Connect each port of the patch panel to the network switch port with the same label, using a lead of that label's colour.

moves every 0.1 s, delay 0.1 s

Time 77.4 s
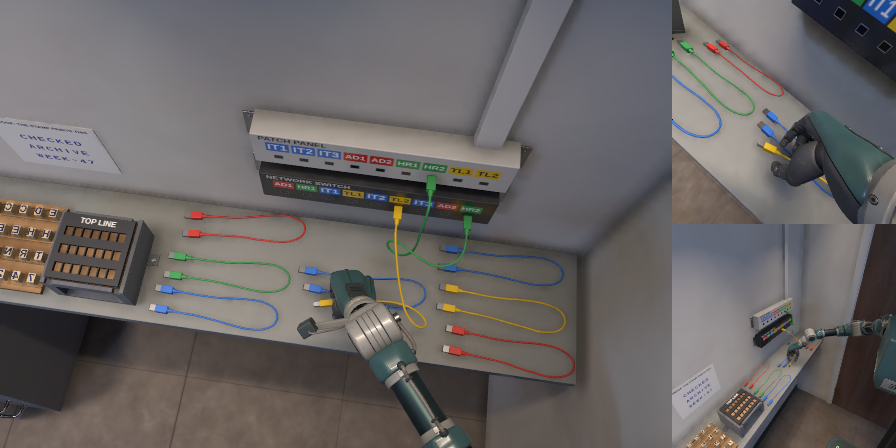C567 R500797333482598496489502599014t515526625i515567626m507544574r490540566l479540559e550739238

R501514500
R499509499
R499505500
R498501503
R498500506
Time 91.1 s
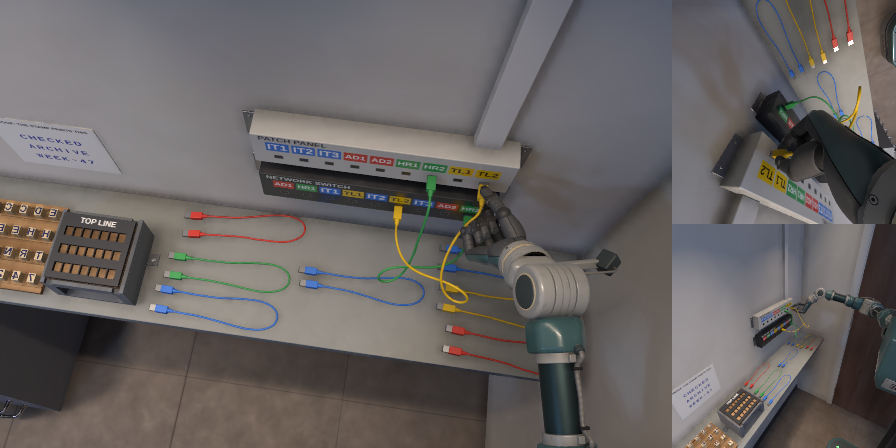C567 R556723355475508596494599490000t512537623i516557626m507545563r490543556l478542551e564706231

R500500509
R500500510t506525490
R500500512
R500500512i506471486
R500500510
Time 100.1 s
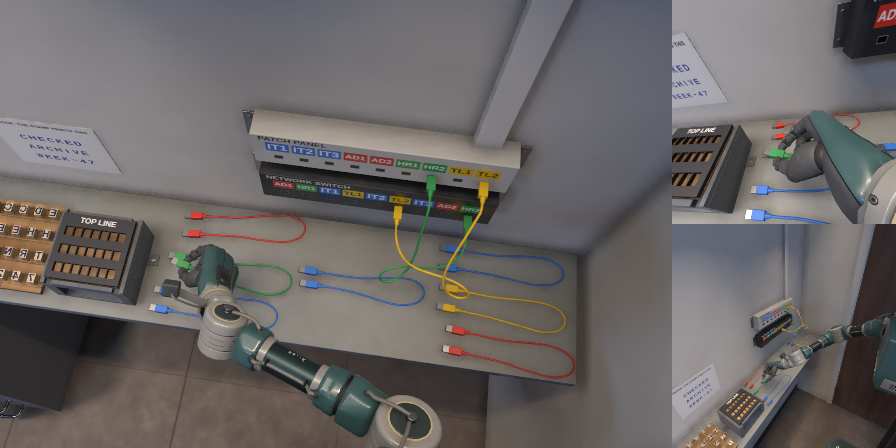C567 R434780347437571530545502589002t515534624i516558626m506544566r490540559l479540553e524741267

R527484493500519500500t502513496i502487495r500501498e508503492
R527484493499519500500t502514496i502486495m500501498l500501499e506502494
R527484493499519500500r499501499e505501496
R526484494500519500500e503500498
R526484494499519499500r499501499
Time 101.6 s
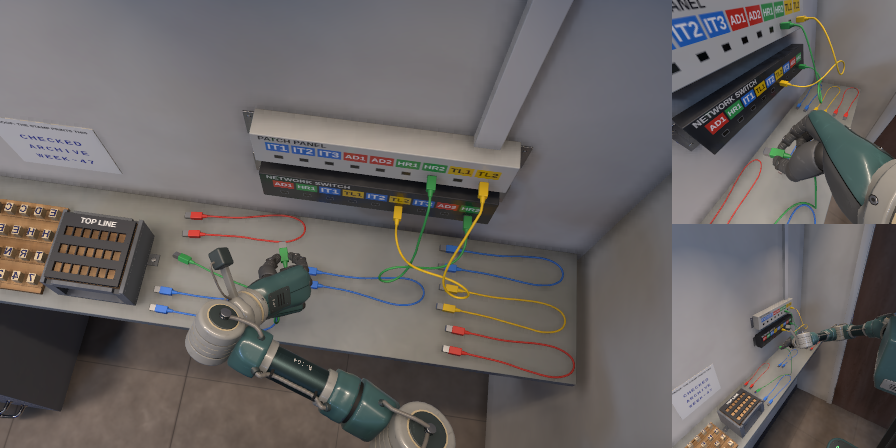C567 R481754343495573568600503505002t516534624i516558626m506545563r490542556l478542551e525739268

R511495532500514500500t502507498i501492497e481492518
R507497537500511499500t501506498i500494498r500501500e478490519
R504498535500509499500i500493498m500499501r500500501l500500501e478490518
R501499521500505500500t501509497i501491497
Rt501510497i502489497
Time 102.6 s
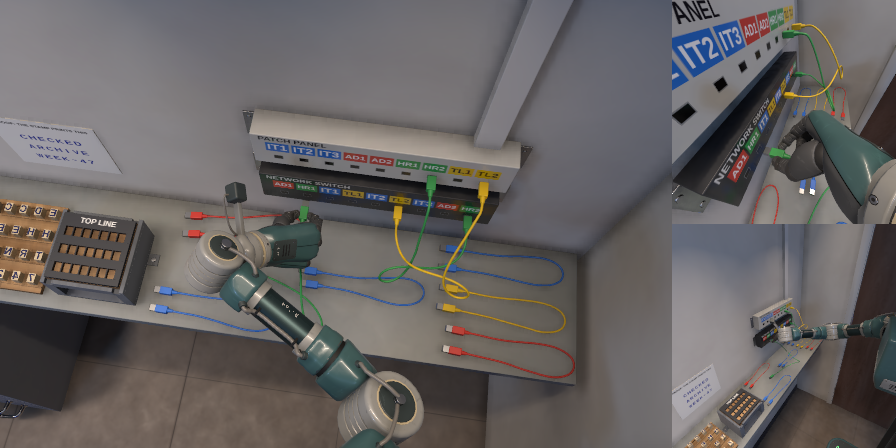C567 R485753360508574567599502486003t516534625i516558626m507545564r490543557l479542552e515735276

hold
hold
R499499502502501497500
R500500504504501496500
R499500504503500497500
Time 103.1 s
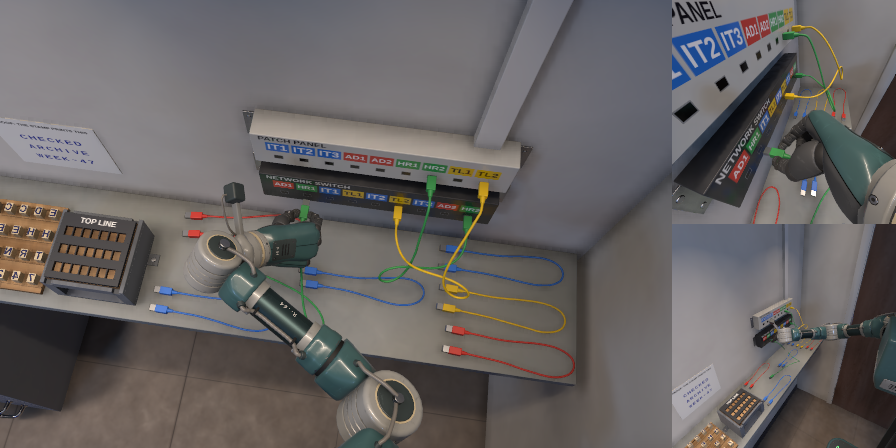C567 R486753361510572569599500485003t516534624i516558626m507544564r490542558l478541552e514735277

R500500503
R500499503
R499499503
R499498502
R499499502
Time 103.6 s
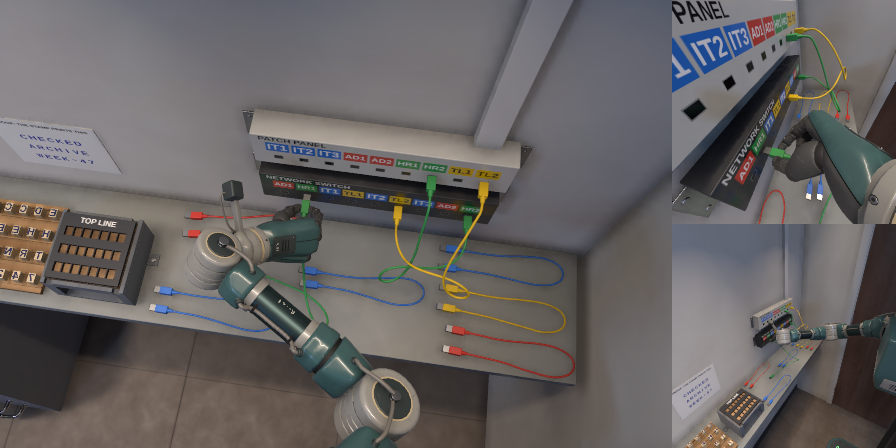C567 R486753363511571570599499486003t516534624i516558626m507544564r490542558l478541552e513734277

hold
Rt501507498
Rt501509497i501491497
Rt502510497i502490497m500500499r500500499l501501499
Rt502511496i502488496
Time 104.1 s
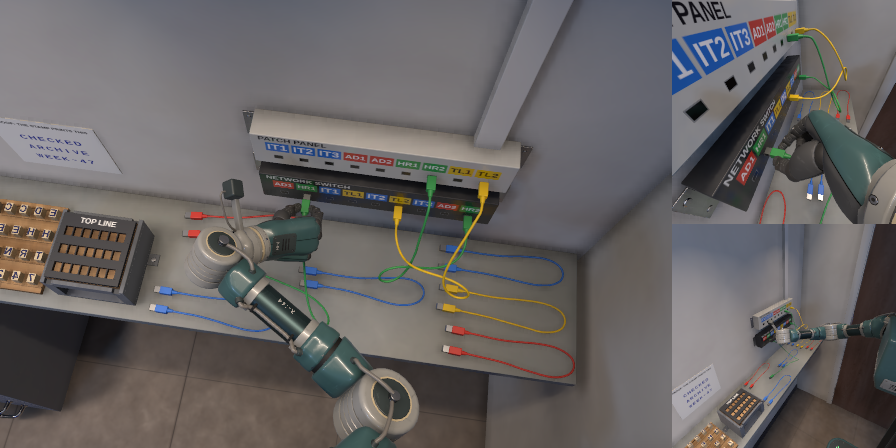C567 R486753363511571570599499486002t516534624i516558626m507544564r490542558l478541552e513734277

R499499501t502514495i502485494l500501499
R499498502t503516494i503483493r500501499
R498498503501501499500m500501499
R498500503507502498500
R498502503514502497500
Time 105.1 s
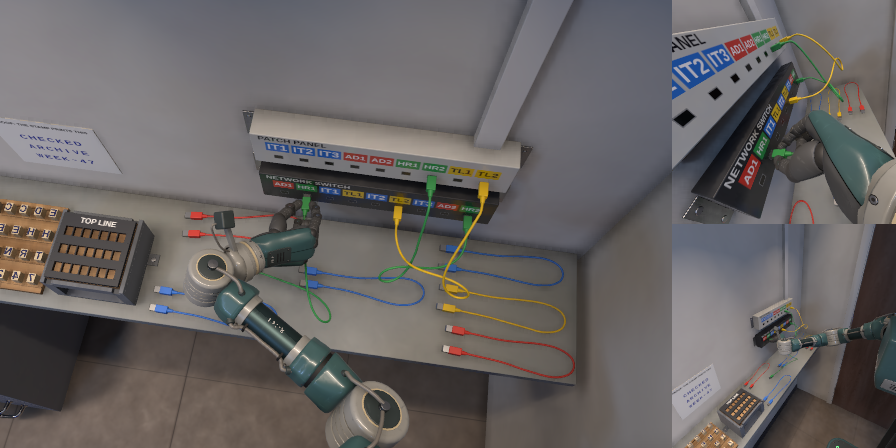C567 R486754364521542588597498477002t515535623i517558626m507545563r490543556l478542551e509744273

R499500501
R499499501502500500500
hold
hold
hold
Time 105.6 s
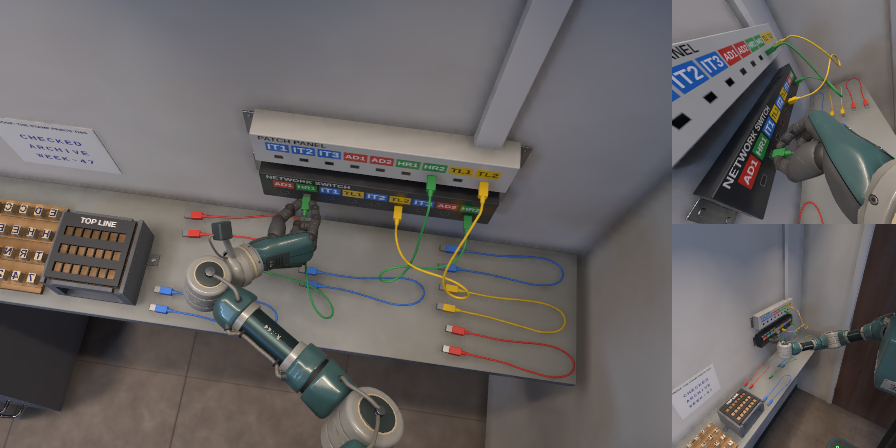C567 R486754364522538590597499477001t515535623i519558626m507545563r490543556l478542551e509745272

R499500503501501499500t502518494i500479491
R499500505501502499500t503523491i502474488e491503501
R499501507t504524491i504473488e490505500
R500501508e492505500
R500501509
R501502510t505523490
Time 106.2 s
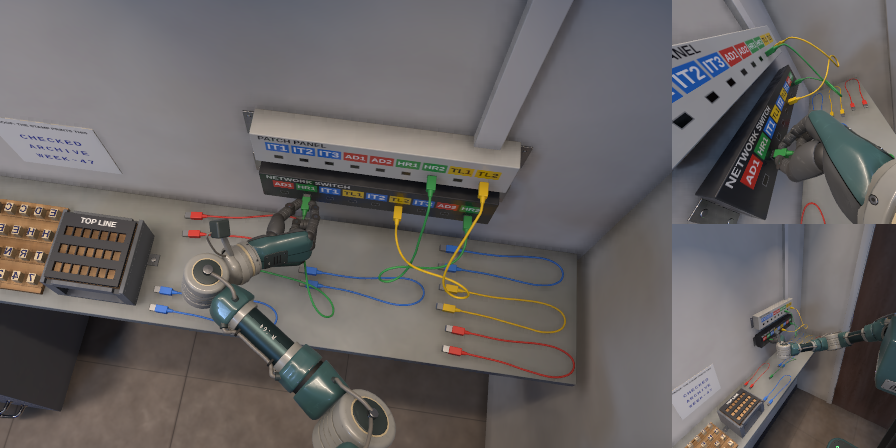C567 R486753365524537590597499475000t513537623i516559626m507545563r490543556l478542551e505747272

R501502511i505472487
R501502512
hold
R501502509
hold
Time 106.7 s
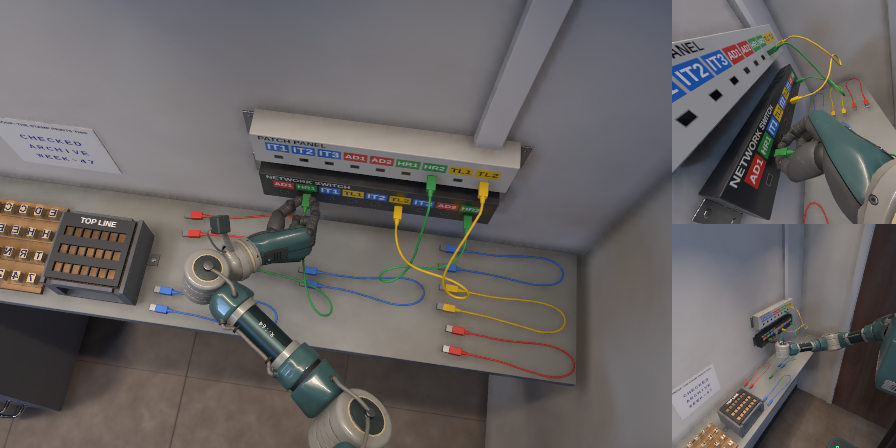C567 R486753367524537590597499475000t513538623i517559626m507545563r490543556l478542551e505747272

hold
hold
hold
hold
hold
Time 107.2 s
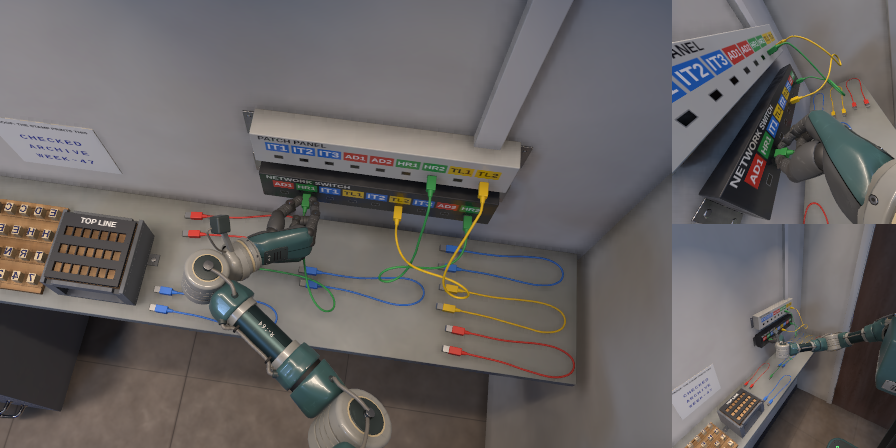C567 R486753367524537590597499475000t513537623i517559626m507545563r490543556l478542551e505747272

R500501503t505520492i504474488m500499501
R500500500t503509497i501486494m500498504r500499502l500499501e499504496
R499500500t502497501i499500499m500500506r500499505l501499504
R499500499t502493502i499505500m500499506r500498505l501498505
R498498494t502493502i499505500r500499505e499506496
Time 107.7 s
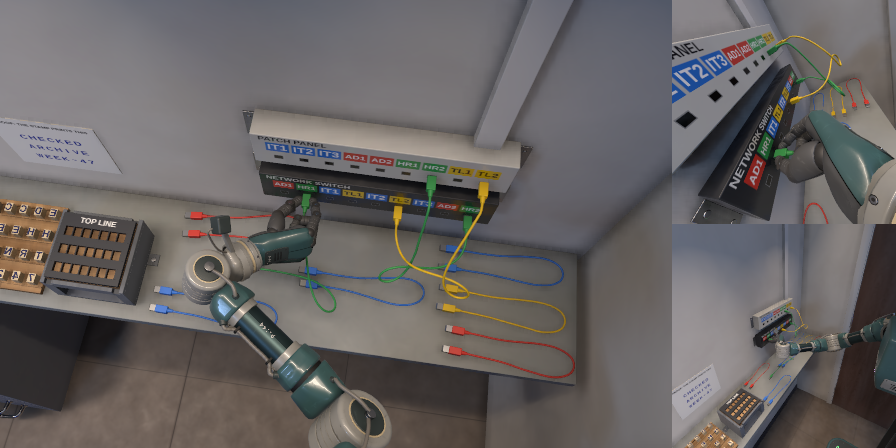C567 R486753367524537590597499475003t514535623i515561625m507544567r490542560l478541554e505748271

R497495486t502494501i500505500m500500502r500499504e500509492
R495494476t501497500i500502500m500500502r500499505l500500502e500515487
R494494468t500500499m500500502r500500503e497521481
R493496460i500499500m499500502r500500502l500500502e493529473
R492497455m499500502e489532466
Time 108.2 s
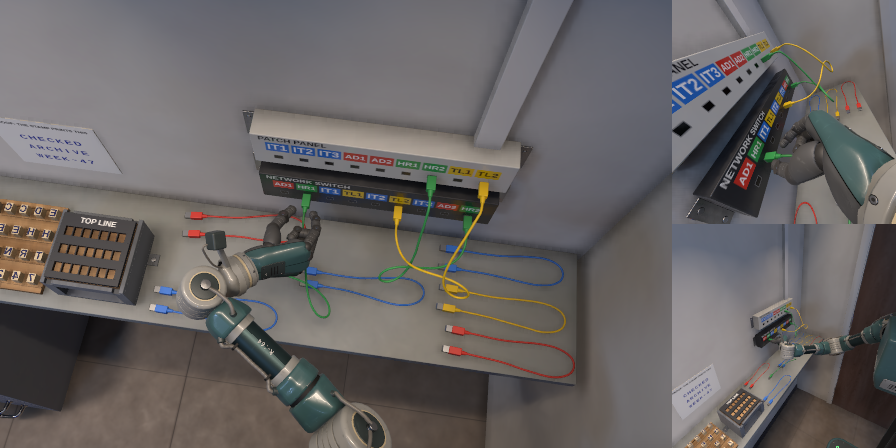C567 R484751356523537590597499475010t516529624i515565625m507543572r490541566l478540558e504757262

R492498452m500500502e489530465
R493498455t500500501m500500502l501500501e488525466
R496499472e491516478
R498500490
hold
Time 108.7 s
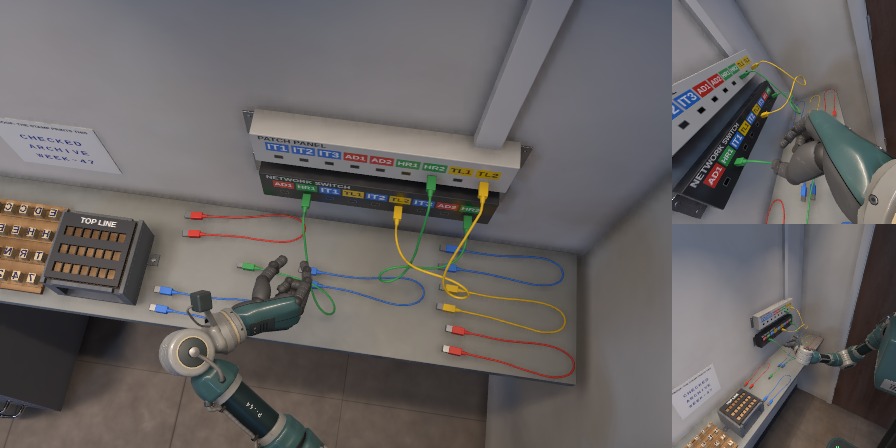C567 R481750336523537590597499475010t515529625i515565625m506543574r490541567l479540559e499768248

hold
R498499499
R498499498
R498499498
hold
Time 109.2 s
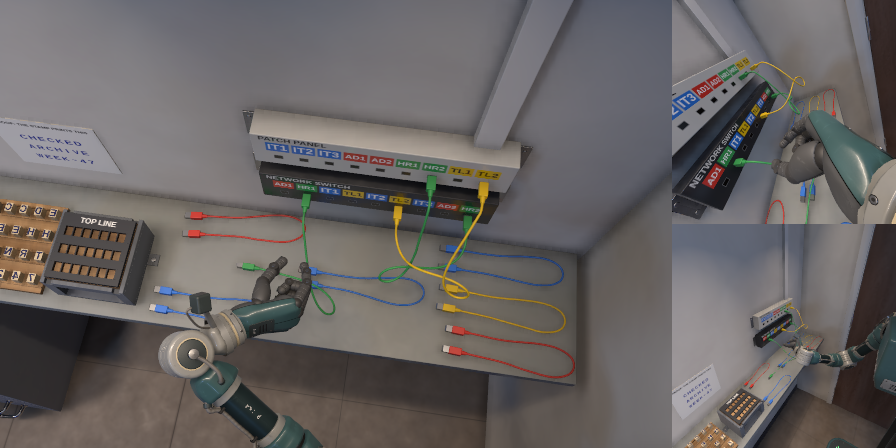C567 R481750336523537590597499475010t515529625i515565625m506543574r490541567l479540559e499768249

hold
hold
hold
hold
B500501500
B500509500
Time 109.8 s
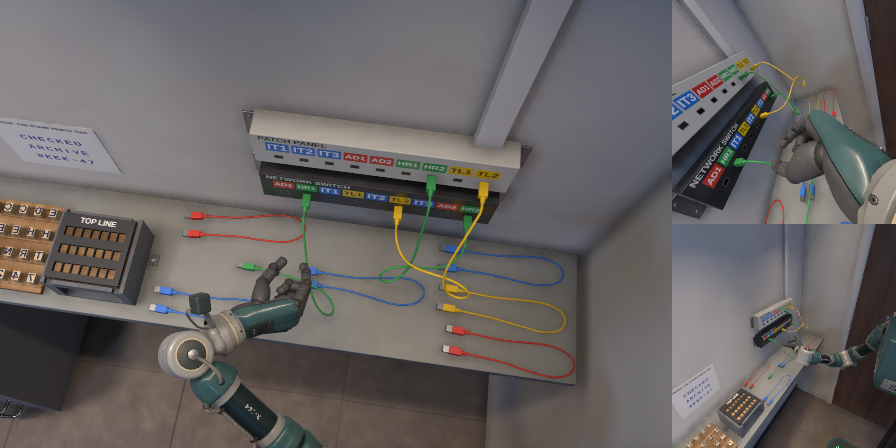C567 R481750336523537590597499475010t515529625i515565625m506543574r490541567l479540559e499768249

R498499499 B499522501
B499531501
Rl500499500 B499529501
B500516501
hold
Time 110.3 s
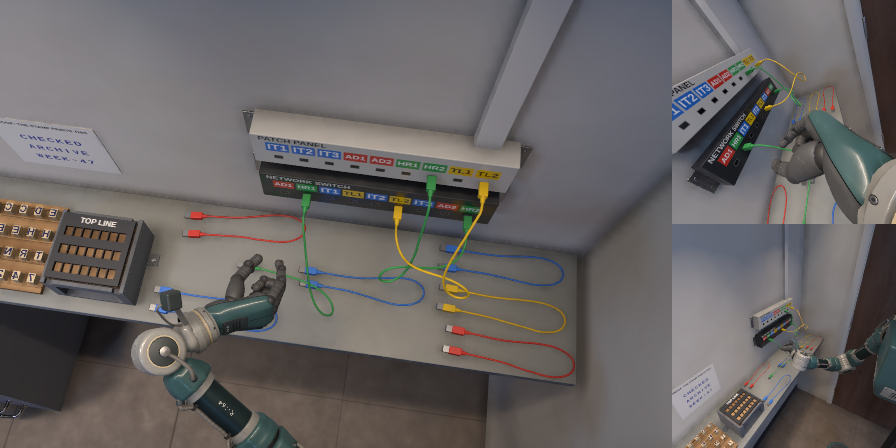C567 R467750338523537590597498476010t515529625i515565625m506543574r490541567l479539559e487768250

hold
hold
hold
hold
hold
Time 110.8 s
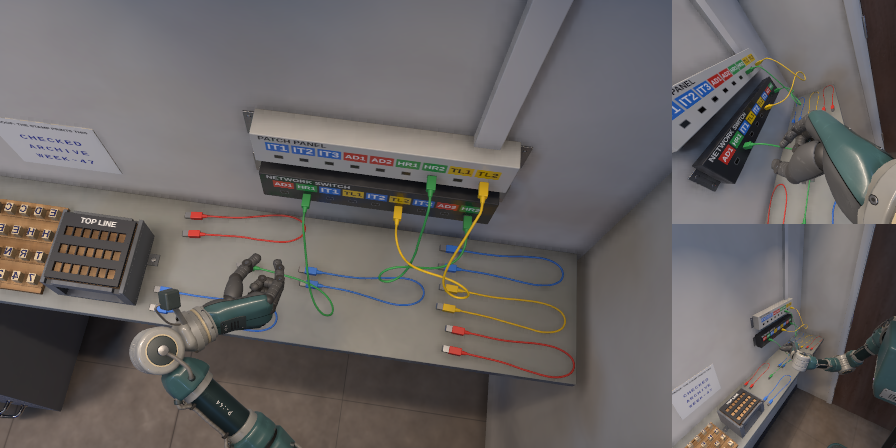C567 R470750337523537590597499476010t515529625i515565625m506543574r490541567l479539559e488768250

hold
hold
R498502500494495501500t500498500i500502500
R496504502489490503500t500497500i500503500
R496504503487488504500
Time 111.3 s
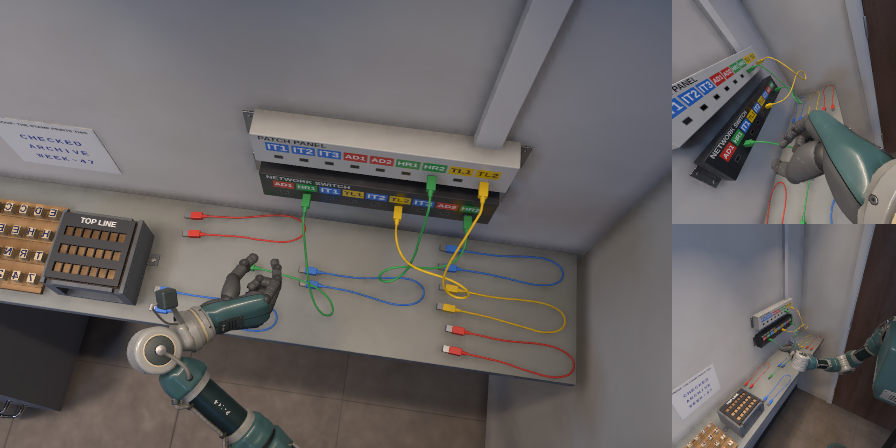C567 R469751338518543589598499480011t515528625i516565625m506543574r490541567l479539559e488768250

R497504503486488503500
R496504503486488502500
R496504504486488502500e508495505
R496505504487487503500
R497505504487487502500
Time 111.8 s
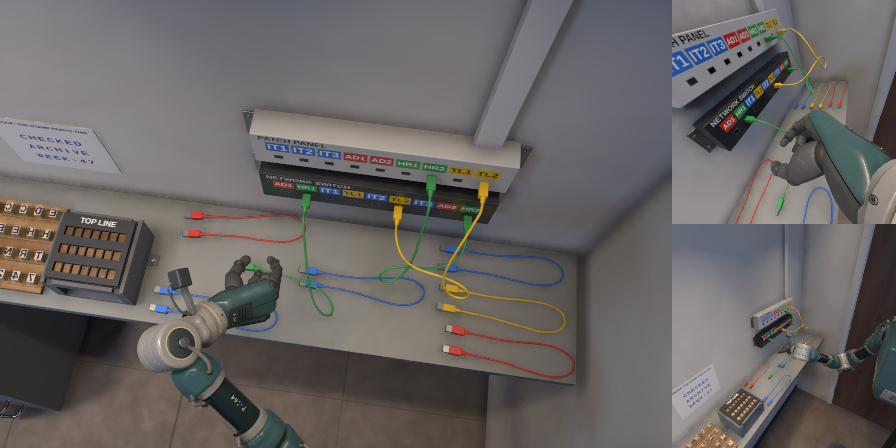C567 R467755340497564577600502503014t515526625i516567625m506543574r490541567l479539559e492766251

R497505503487487501500
R496505504487486501500
R496506504488486501500
R495506504489486500500
R495506504489485499500
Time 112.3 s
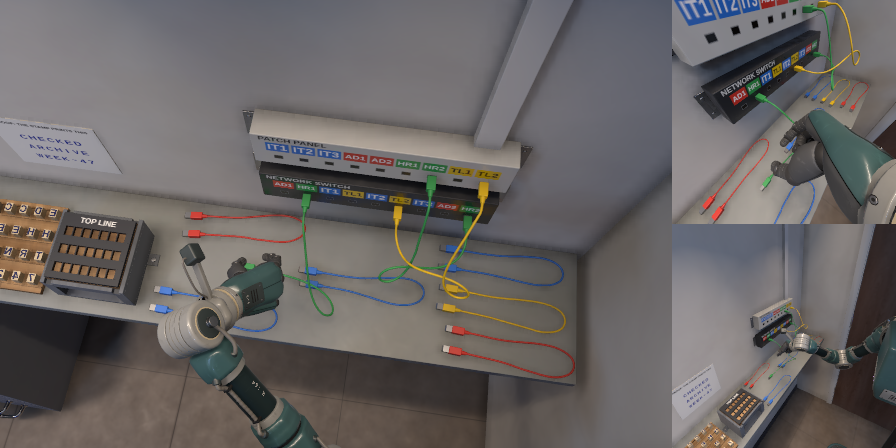C567 R464759341478580556596508526014t515526625i516567625m506543574r490541567l479539559e495764254

R495506505489485499500e509491509
R496506505489485499500
R495506505490485498500
R494507505491484498500
R494507505493483498500
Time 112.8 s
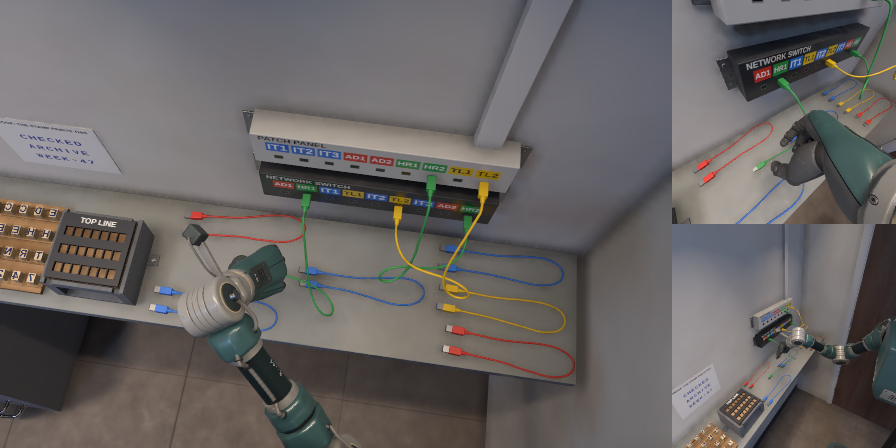C567 R462763344468589531586513550014t515526625i516567625m506543574r490541567l479539559e498760258

R494508504494483497500
R494508504495483496500
R493509505495483495500
R493510505496483495500
R492510505498482495500
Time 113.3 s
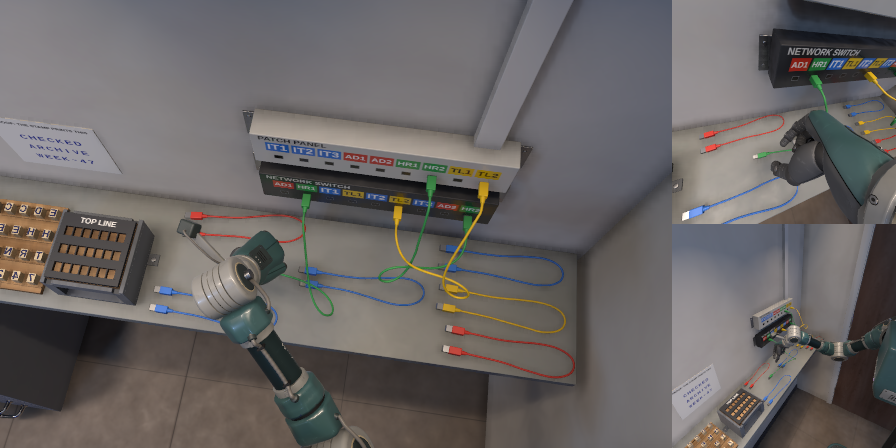C567 R459768346467594510567515573014t515526625i516567625m506543574r490541567l479539559e501756261

R493510504500482495500
R493512503501482494500e509495500
R493513503502483494500e509496499
R493515503503483494500
R494519502504483494500
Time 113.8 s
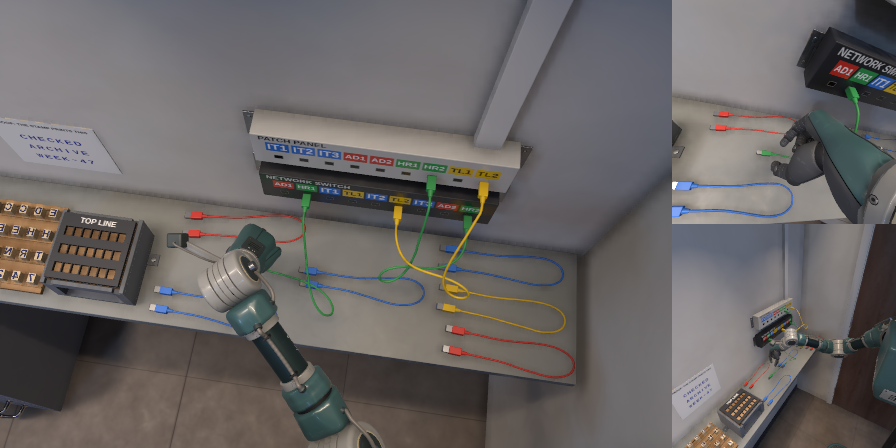C567 R456775348475597501541509591014t515526625i516567625m506543574r490541567l479539559e505754261

R495526501505483494500
R497531500505484495500
R499521499503490497500
hold
R498499499
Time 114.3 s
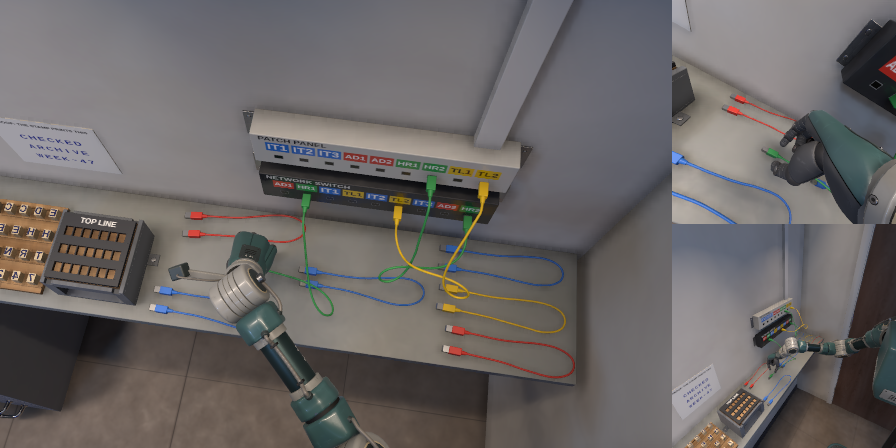C567 R455787349483599502517501599014t515526625i516567625m506543574r490541567l479539559e507756257

hold
hold
hold
R500500500
hold
hold
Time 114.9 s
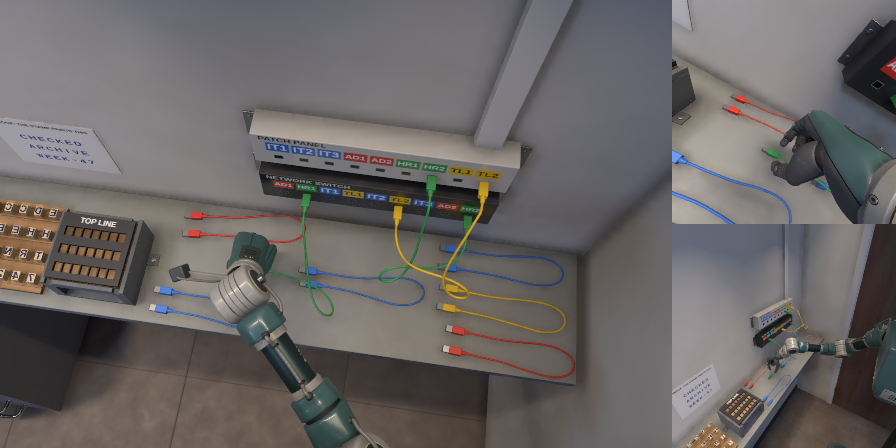C567 R455787349483598502517501598014t515526625i516567625m506543574r490541567l479539559e507756257

hold
R501508503
R503517507
R504522508
R504521507500499499500
R503520505
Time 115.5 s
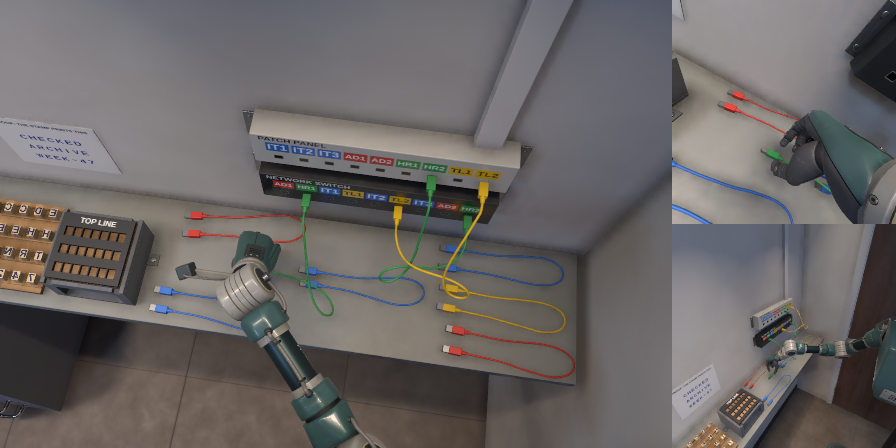C567 R457794352483599502517501599014t515526625i516567625m506543574r490541567l479539559e506757257

R502518504
R500515502
R499511500
R498506499
hold
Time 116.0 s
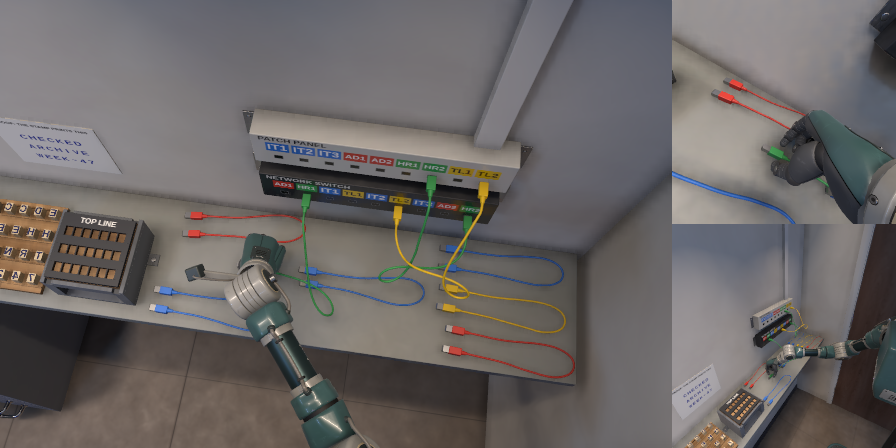C567 R458802354484599502516501599014t515526625i516567625m506543574r490541567l479539559e504758256

hold
R499500499
Rt500500499
hold
hold
R499500499
Ri499500500
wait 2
Rt500503501i500495500
hold
Rt500504500i501494500
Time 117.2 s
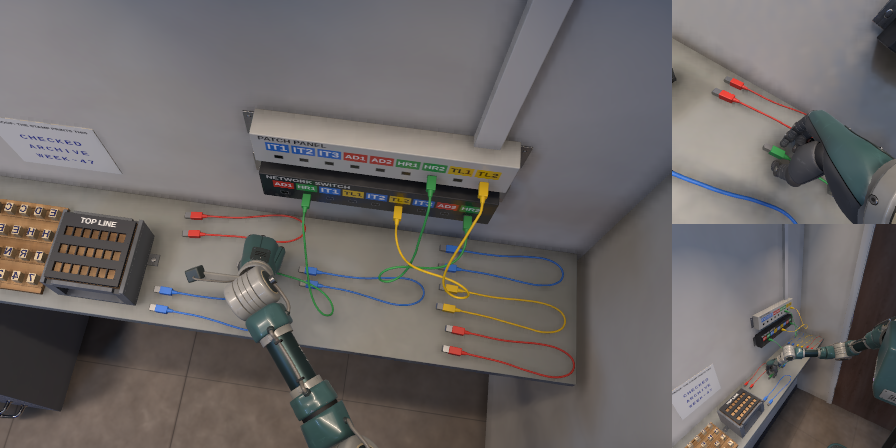C567 R458802353484599502516501599011t515528625i515564626m506543574r490541567l479539559e504758256

Rt500506500i501495500
Ri501495500
Rt499505500i500495500
Rt499506500i500495500
Rt500506500
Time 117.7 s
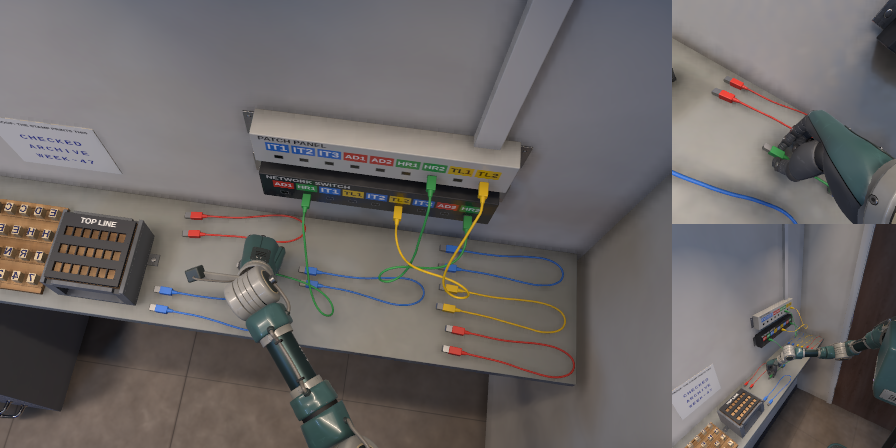C567 R458802353484599502517501599003t515533625i516558626m506543574r490541567l479539559e504758256

Rt500505498i500496498m500500499r500500499
Rt500505498i501495498m500500497r500500497l500501498
hold
Rm500500497r500500497l500500497
Rm500500497r500500497l500500498
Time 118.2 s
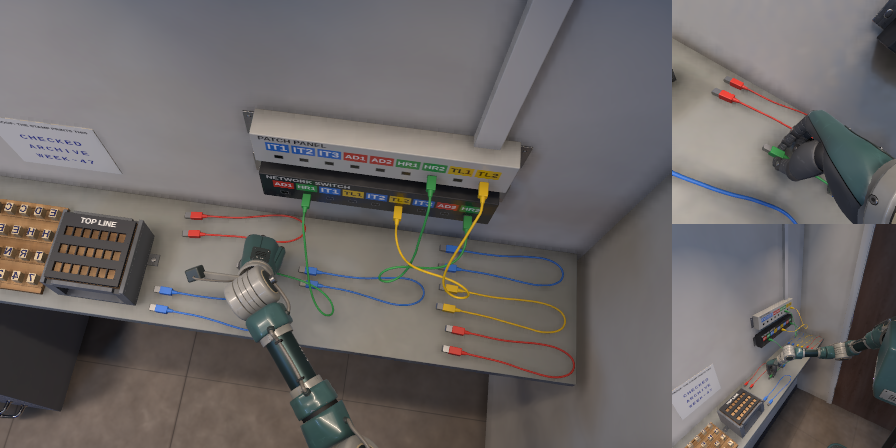C567 R458802353484599502517501599002t515533625i516557626m506544571r490541564l479539557e504758256

hold
hold
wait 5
R500501499501500504500
R501501499502500511500
R502502498502500516500
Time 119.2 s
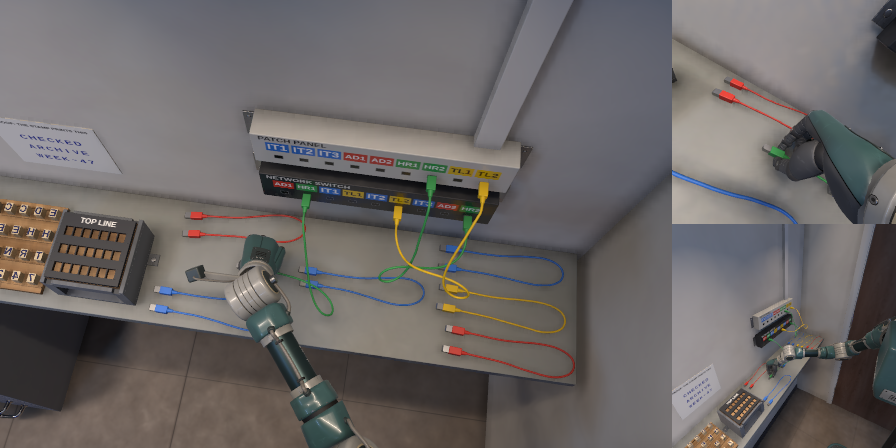C567 R458802353479598502516501599002t514534625i516557626m506544569r490541562l478539556e505759254

R503503499503500518500e512502487
R502503499503500518500
R502504498503500518500t502505499m500500499r500501499l500501499
R501504498503500518500
R502504498503501518500
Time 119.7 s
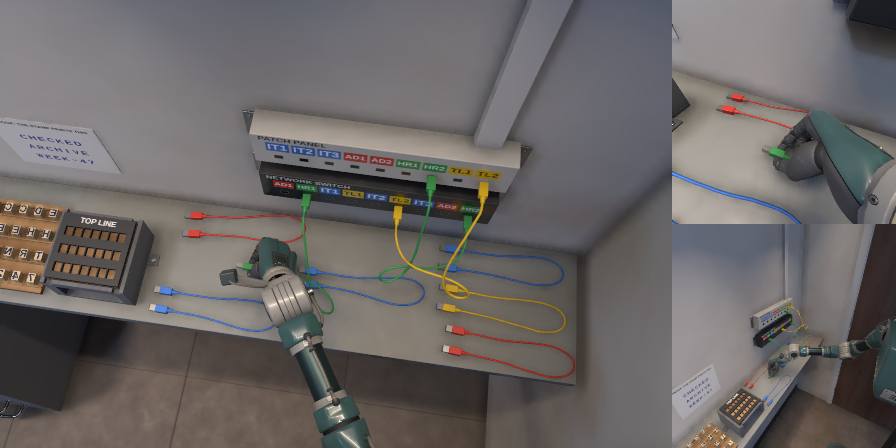C567 R458802353449586507516502599001t515534625i516557626m506544569r490541561l478540555e511760248

R502504499504501518500
R501504499504500518500
R501503499503500514500
hold
hold
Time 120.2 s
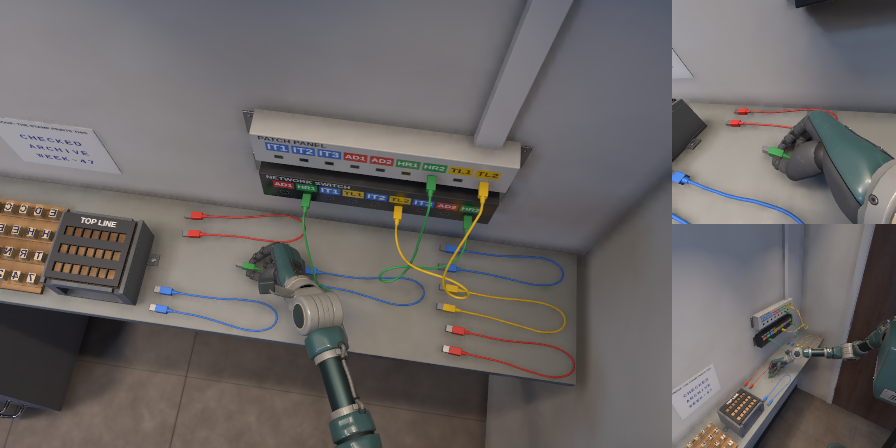C567 R458803353427568511516501599002t517534625i516557626m506544568r490541561l478540555e512761245

R499501499
hold
Rt499509497i501492497m500500499
Rt499510496i502490496m500500497r499501497l501500498
R499493495499501500500t499511496i502489496l501501498
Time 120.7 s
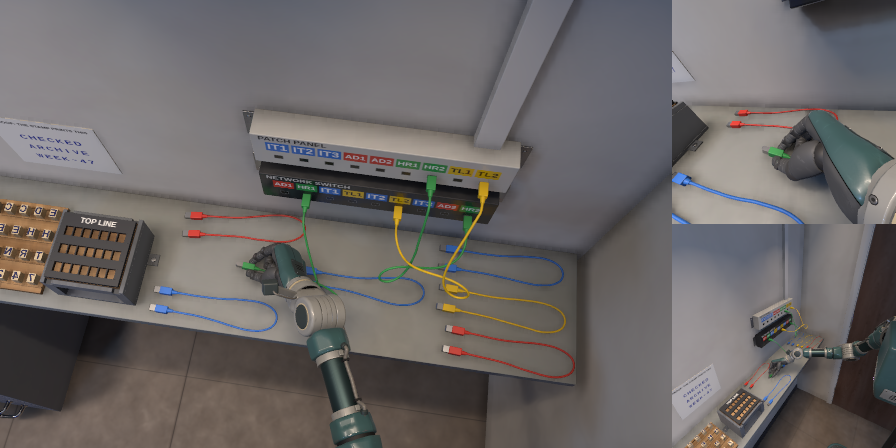C567 R458803353427567511516501599001t517534624i516556625m506544567r490542560l478540554e512761245

R498479489499501501500m500500497l500501498
R499465482498502503500t500511497m500501497r500501498l500501498
R501457475495504506500t501509498i501491497r500501498
R507454474492506508500t501508498i501492497
R515455478490508510500t501509498i501491497
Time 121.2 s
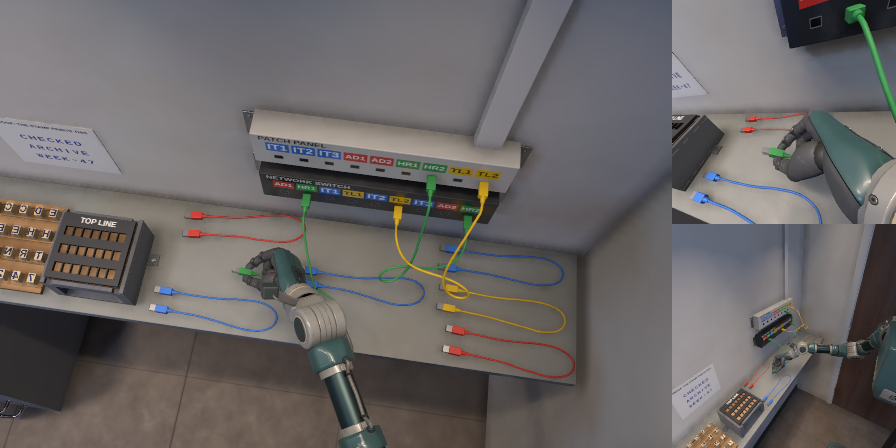C567 R460785344423563511522510597002t515534624i516557625m506545563r490543556l478542551e520760236

R521457484489509512500t501510497i501490497
R523460487489509513500t501511497i501489497
R524461488489509513500e521485493
R524461488488509512500i502489496
R524460488488509512500
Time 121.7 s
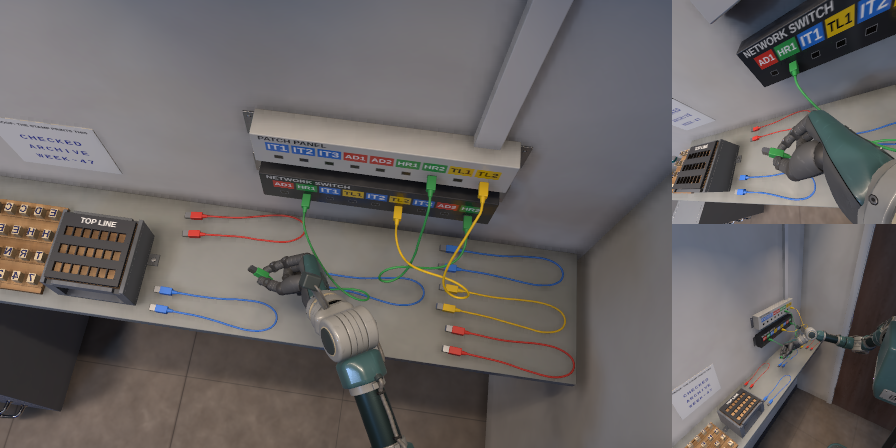C567 R472763337413547515534536587001t515534624i516556626m506545563r490543556l478542551e530754231

R523461488489509513500
R523462488489509513500
R523462488488509512500t501508498i501493498
R523461488488508512500t501509497i501492497
R523462488489508512500t501506498i501494498m500500501r500500501
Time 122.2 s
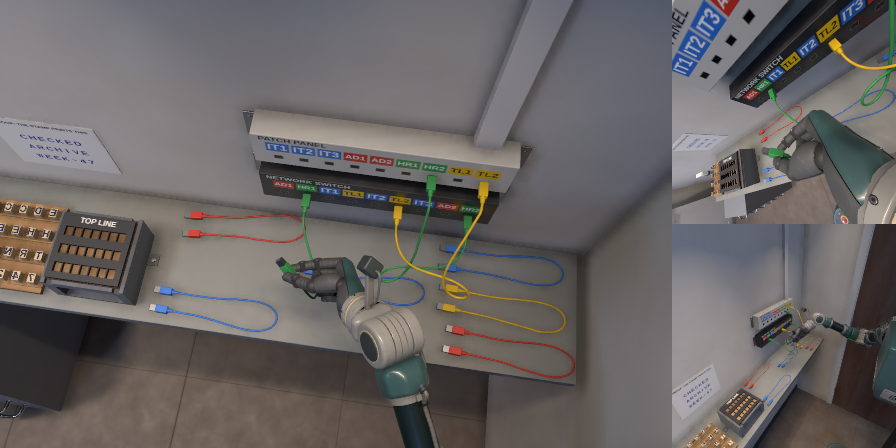C567 R485742331407530522536561570001t515534624i516557626m506545563r490543556l478542551e539745227

R523462488489509512500t501505499i501495498m500499502r500499502l501499501
R523461488489509512500m500499503l501499502
R523463489489509512500r500499502
R524468490489509512500m500500502l500499502
R524473493489509512500
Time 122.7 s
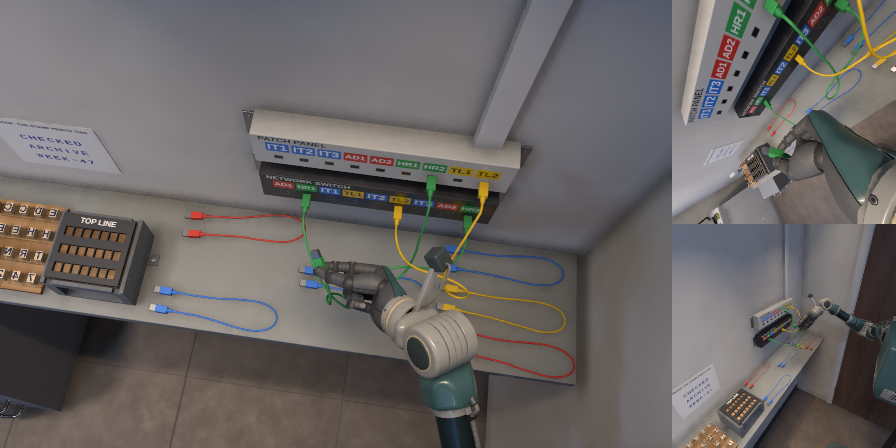C567 R499722326407515534531581549002t515534625i516557625m506544566r490542559l479541553e545736225

R525479496488509512500
R526486500488509512500
R527492503489510513500
R527498506489510512500
R527503511489509512500
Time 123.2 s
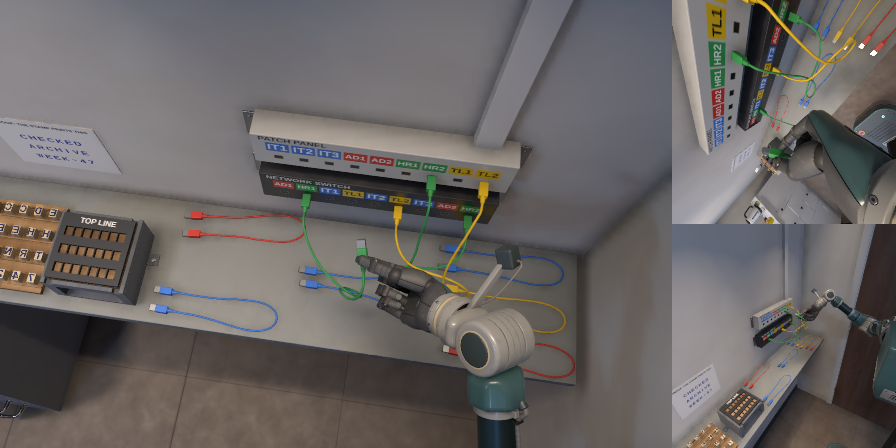C567 R514716327413503548517595526002t515534625i516557626m506544567r490542559l478540554e548731225

R525506518489509512500
R522509525489509512500
R516509531490508510500
R510509535492507508500
R506509536493506506500t502506498i501493498
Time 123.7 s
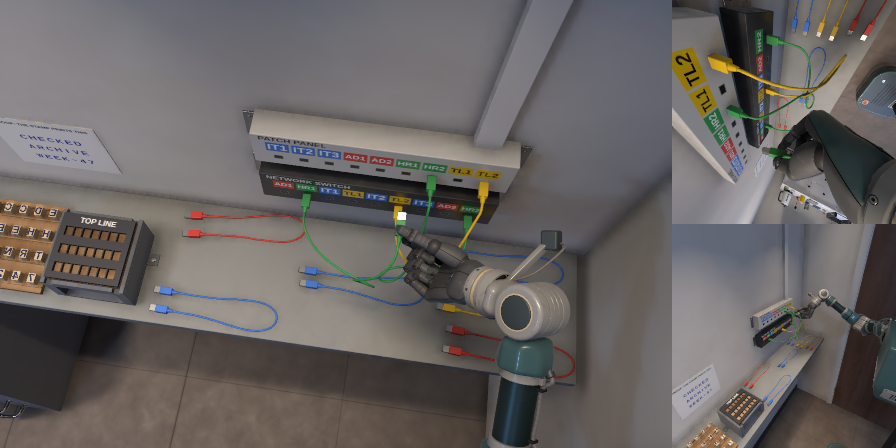C567 R525720342421496561500600506002t515534625i516557626m506544567r490542559l478540554e544730237

R504509536494505506500t502508498i501492498
R502506528496504504500m500500499r500500499l501501499
R500502513t500510497i501490497m500501498r500501498l501501498
R499499501500501500500t500511497i501489496m500500497
Rt500508498i501492497m500500498r500501498l500501499
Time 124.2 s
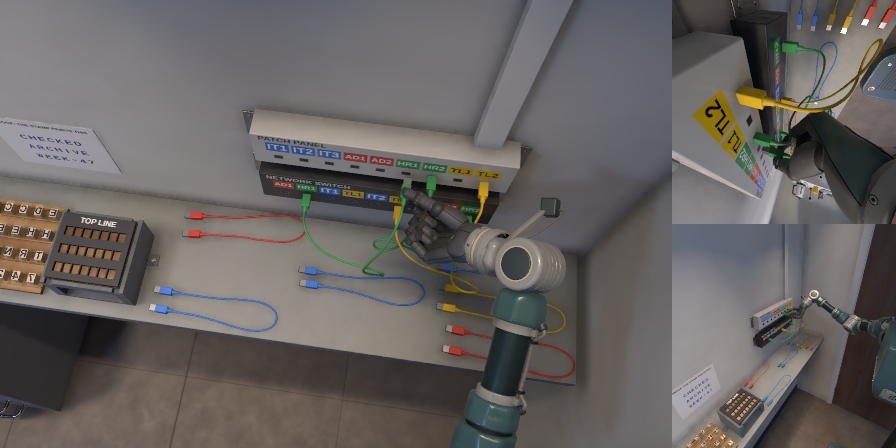C567 R527723354424496565494600500001t515535624i516557626m506545565r490542558l479541552e540729248

Rt501505498i501494498m500499500r499500500
Rm500500502r500499501l500500501
R498499500r500499502l500499502
Rm500500502
hold
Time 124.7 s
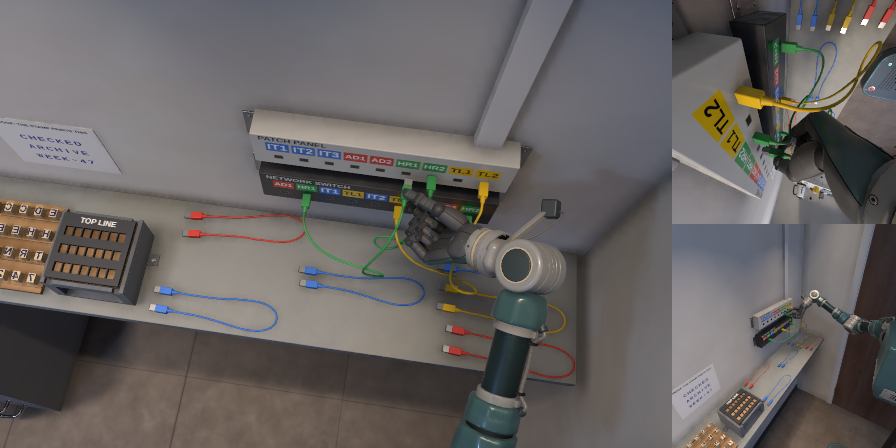C567 R527723354424496565494600500001t515534624i516557626m506544566r490542559l478541554e540729248

R499499499
hold
hold
hold
R498498503498502497500
R497498506496504494500
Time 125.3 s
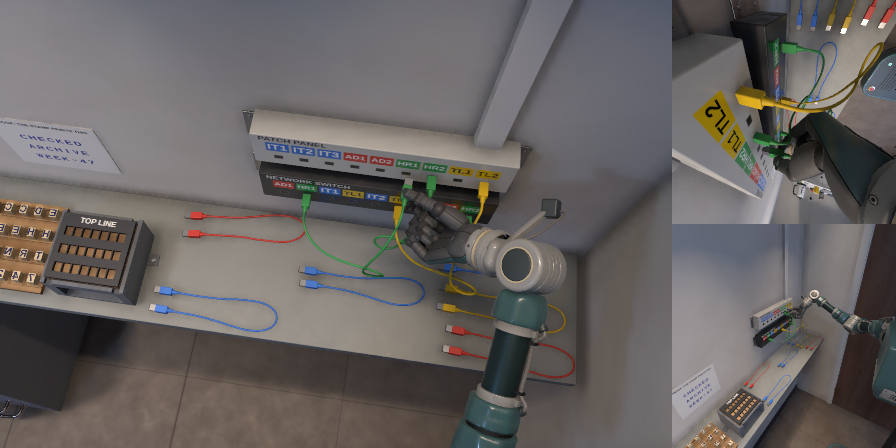C567 R527723355425497566495600499001t515534624i516557626m506544567r490542559l478540554e540728249

R497498506497503495500
R498499504
R497500502
R495500501t501507499i501493498
R493499501t501508499i501492498
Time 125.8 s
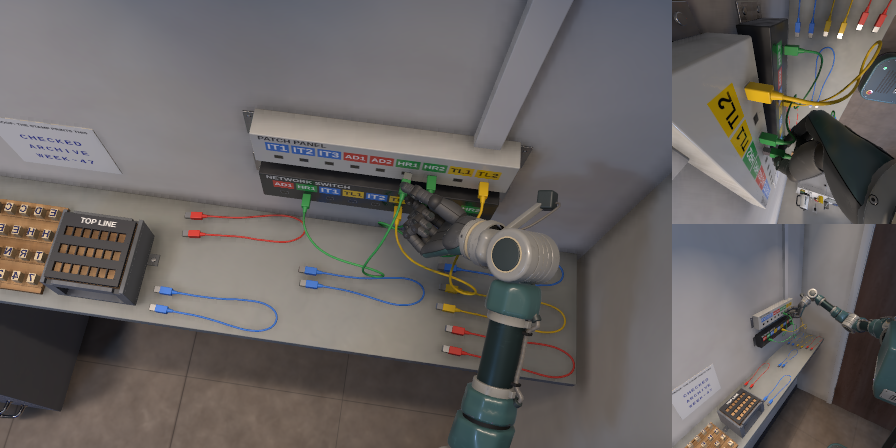C567 R526723357427502568500600496001t514534624i516557626m506544567r490542559l478540554e539727251

R493499501t502509498i502491497m500500499r500500499l501500499
R497499501t502510497i502489496m500501498r500501498l501501498
R501499499t502511497i502488496m500500497
R503499499i502488496m500500497r500501498
R503499499m500500498l500500499
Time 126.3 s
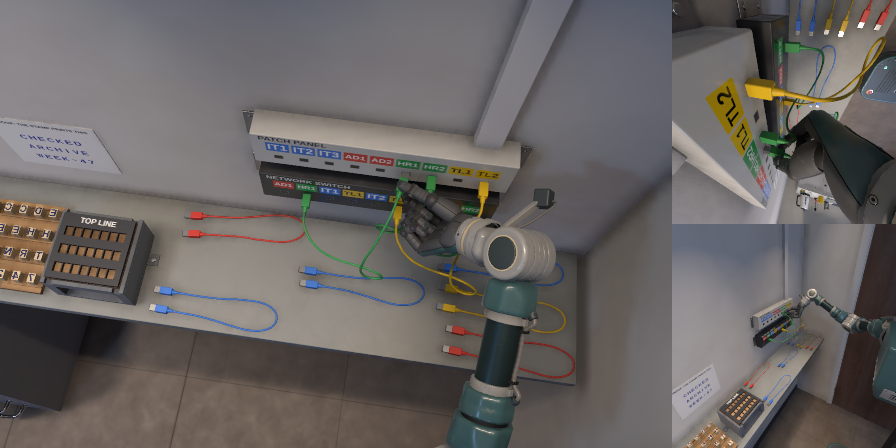C567 R526723357427503568500600496000t515535625i516557626m507544564r490543557l479541552e539727251

R500499500
R497499501
R496499502
hold
R499499501
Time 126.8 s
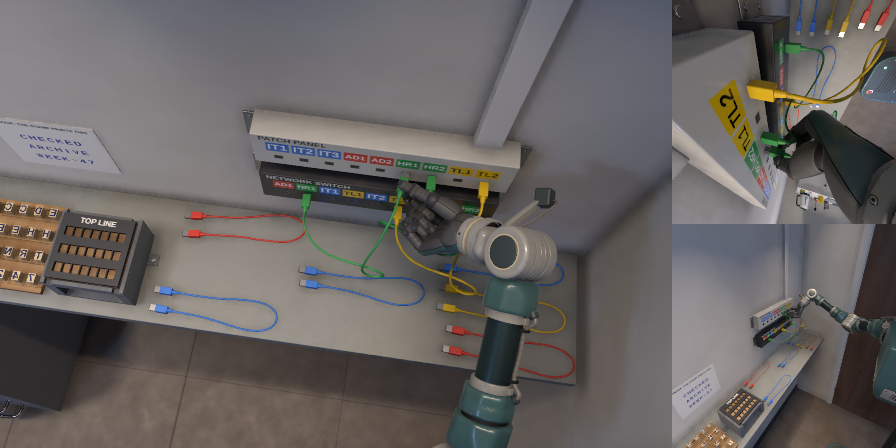C567 R526723358427503568500600496000t514536625i517558626m507545563r490543557l478541551e539726251

hold
hold
hold
hold
R498498499499508500500t502515495i502483494
R498498498499516500500t503517494i503481493r500500499
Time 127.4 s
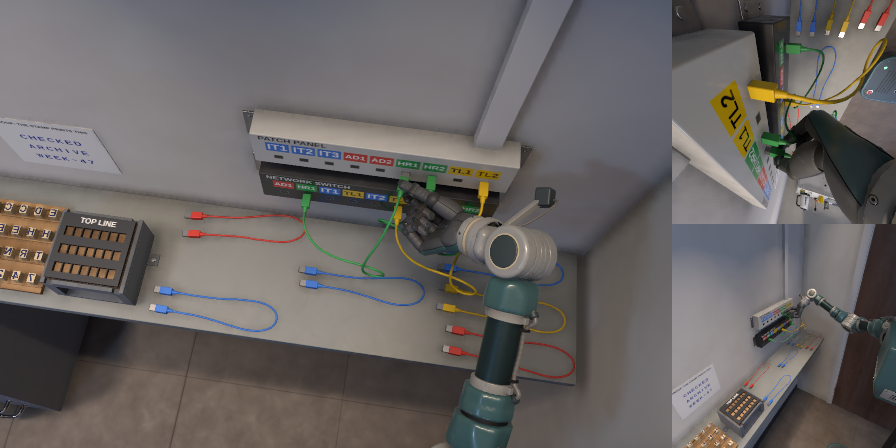C567 R526723358428503569500600496000t514536624i516558626m507545563r490543557l478541551e539727250

R497498497499519500500t503518493i503480492
R496498497498519500500
R496498497498520500500
R496498497498519499500
R496498497499516499500t503515495i503483493m500501499l500501500
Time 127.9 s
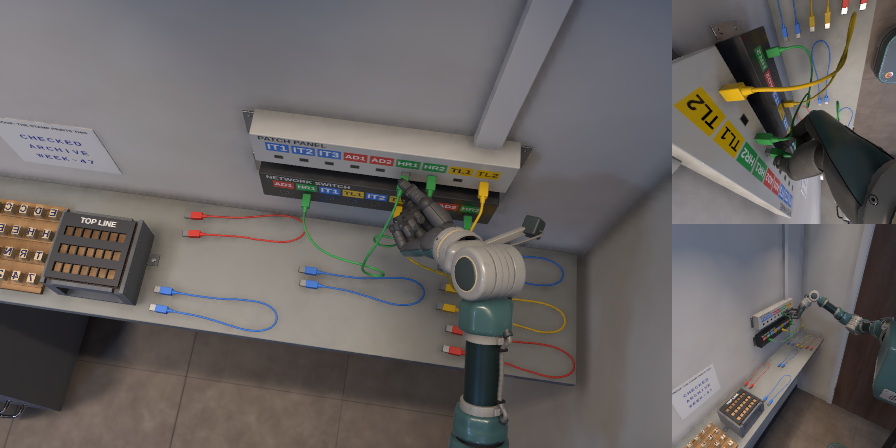C567 R526723358456506589498600492000t514536624i516557626m507545563r490543556l478541551e542730243

R495498498499513500500t502510497i502488496e491513504
R496498499499512500500t502508498i502489497e467536521
R498500500499509500500i502489497e463536524
R499501502t501510497i502487496e477519515
R500500503t502513496i502485495e491505508
